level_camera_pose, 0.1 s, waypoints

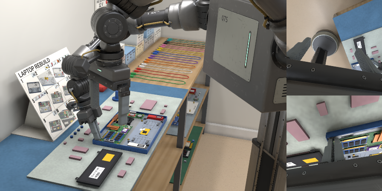R -147 725 1379, 33 94 -10, 29 0 96, 4. L -68 395 881, 0 100 0, -62 0 79, 110. Base. Camera 766, 2 37 93, 100 -4 0
R463681595533594490529500596004 L483599470500600500438500579110 B500500500

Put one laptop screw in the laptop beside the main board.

R463681595532594490529500596000 L483599470500600500439500579110
